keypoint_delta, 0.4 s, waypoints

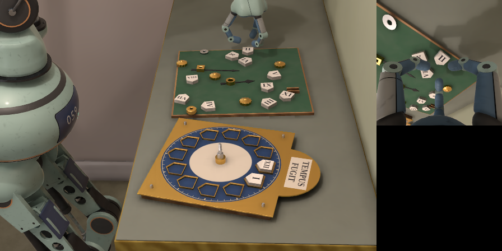R 125 735 1428, -1 100 0, 100 1 3, 39, tips 0 -28 132, 24 14 133, -24 14 133. Base. Camera 781, -3 57 82, 100 5 0

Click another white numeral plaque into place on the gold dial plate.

R501503509495500500504501500t500500501i500500500m500500500 B500500500
